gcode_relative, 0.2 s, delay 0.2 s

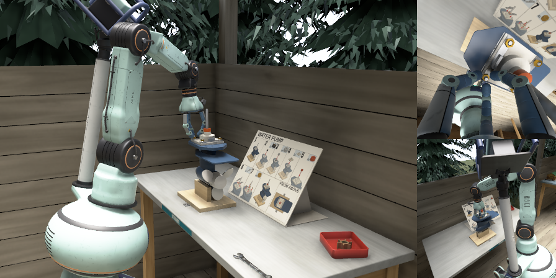R 306 134 1000, 8 -10 -99, -3 -99 10, 19, tips 0 -18 147, 14 8 146, -16 9 147. Base. Camera -430 -1376 1313, 46 87 -20, 88 -47 0

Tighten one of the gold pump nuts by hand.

G91 G1 X0.6 Y1.7 Z2.9 A-4.0 B2.5 C22.9 S22.3
M100 (index) -0.7 -2.2 -0.7
